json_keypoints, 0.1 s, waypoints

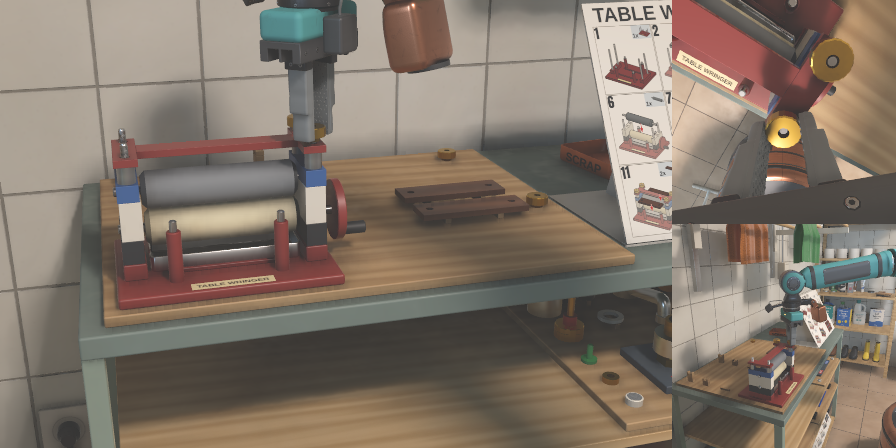R 721 311 931, 0 -1 -100, 63 -78 1, 25. Camera -106 592 1149, 88 -32 -35, -35 -94 -1
{"arm": {"points": [721.4, 312.3, 1050.6, 706.7, 328.6, 930.4, 735.2, 293.2, 930.7]}}

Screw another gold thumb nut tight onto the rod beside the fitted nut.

{"arm": {"points": [721.3, 312.2, 1051.0, 706.5, 326.2, 930.8, 736.1, 295.9, 931.1]}}
